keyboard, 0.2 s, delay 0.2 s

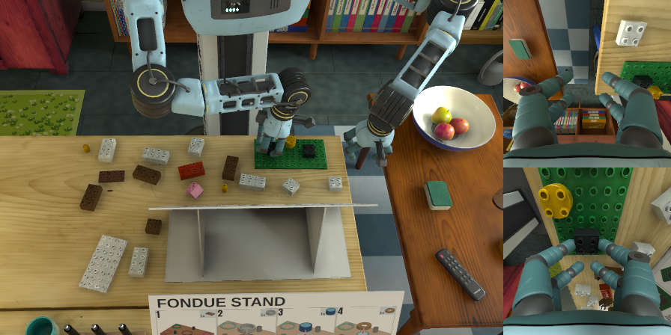R 72 959 720, -21 98 -1, 2 0 -100, 27, tips 18 -22 130, 19 21 131, -19 12 128, -19 -12 128. L 313 921 684, -1 98 22, -100 0 -3, 40, tips 18 28 131, 19 -28 131, -19 -27 131, -19 28 131. Base. Camera 1001, 3 83 56, 100 -4 0

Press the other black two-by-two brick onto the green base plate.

R> x17 thumb 0 8 -6 index 0 -10 -11 middle 0 -9 -8 ring 0 9 -8
